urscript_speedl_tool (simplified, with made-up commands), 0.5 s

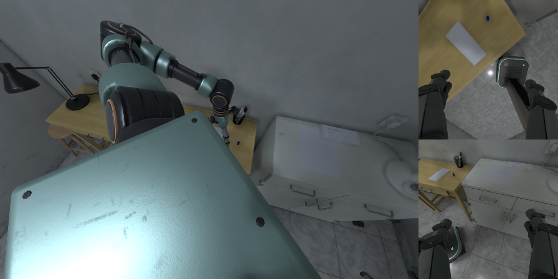R 549 593 -131, -3 61 79, 100 -4 6, 126, tips 0 -75 146, 12 74 147, -12 74 147. L 42 581 375, 0 100 0, 50 0 -87, 126, tips 0 75 145, 12 -74 147, -12 -74 147. Camera 880, 0 86 50, 100 0 0

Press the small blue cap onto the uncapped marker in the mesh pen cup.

right: speedl(in_tool([0.000, 0.000, -0.001, 0.00, 0.00, 0.00]), a=5)
right: rq_move(0)
right: set_thumb([0.000, 0.000, 0.000])
right: set_index([0.000, 0.000, 0.000])
right: set_middle([0.000, 0.000, 0.000])
left: speedl(in_tool([0.050, -0.005, 0.020, 0.04, 0.30, -0.08]), a=5)
left: rq_move(41)
left: set_thumb([0.000, -0.027, 0.001])
left: set_index([0.000, 0.028, 0.001])
left: set_middle([0.000, 0.028, 0.001])
